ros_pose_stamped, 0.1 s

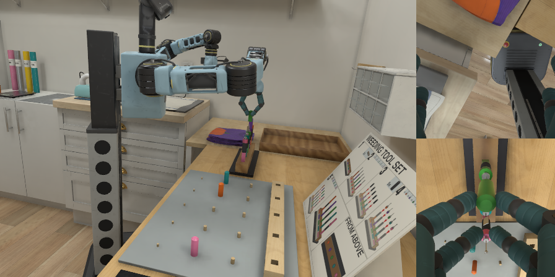R 464 -86 230, 0 0 -100, 90 -43 0, 13, tips 19 -14 131, 19 15 131, -19 11 130, -19 -10 130. L 363 268 299, 0 0 -100, 0 -100 0, 112, tips 19 66 131, 19 -66 131, -19 -66 131, -19 66 131. Base. Camera 39 -1192 466, 22 93 -29, 98 -21 6
right_pose: {position: {x: 0.4639, y: -0.0859, z: 0.2296}, orientation: {x: 0.847, y: 0.532, z: -0.001, w: 0.002}}
right_gripper: {position: 0.0131}
right_thumb: {thumb_x: 0.0188, thumb_y: -0.0140, thumb_z: 0.1313}
right_index: {index_x: 0.0186, index_y: 0.0153, index_z: 0.1309}
right_middle: {middle_x: -0.0186, middle_y: 0.0108, middle_z: 0.1296}
right_ring: {ring_x: -0.0186, ring_y: -0.0101, ring_z: 0.1295}
left_pose: {position: {x: 0.3634, y: 0.2684, z: 0.2988}, orientation: {x: 1.000, y: 0.000, z: -0.001, w: 0.001}}
left_gripper: {position: 0.1117}
left_thumb: {thumb_x: 0.0186, thumb_y: 0.0661, thumb_z: 0.1310}
left_index: {index_x: 0.0186, index_y: -0.0661, index_z: 0.1310}
left_middle: {middle_x: -0.0186, middle_y: -0.0661, middle_z: 0.1310}
left_ring: {ring_x: -0.0186, ring_y: 0.0661, ring_z: 0.1310}
base: {forward: 0.0000, left: 0.0000, turn_left: 0.000}

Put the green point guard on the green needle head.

right_pose: {position: {x: 0.4641, y: -0.0856, z: 0.2190}, orientation: {x: 0.847, y: 0.532, z: -0.001, w: 0.002}}
right_gripper: {position: 0.0000}
right_thumb: {thumb_x: 0.0188, thumb_y: -0.0112, thumb_z: 0.1303}
right_index: {index_x: 0.0186, index_y: 0.0122, index_z: 0.1299}
right_middle: {middle_x: -0.0186, middle_y: 0.0120, middle_z: 0.1300}
right_ring: {ring_x: -0.0186, ring_y: -0.0114, ring_z: 0.1299}
left_pose: {position: {x: 0.3635, y: 0.2685, z: 0.2987}, orientation: {x: 1.000, y: 0.000, z: -0.001, w: 0.000}}
base: {forward: 0.0000, left: 0.0001, turn_left: 0.000}
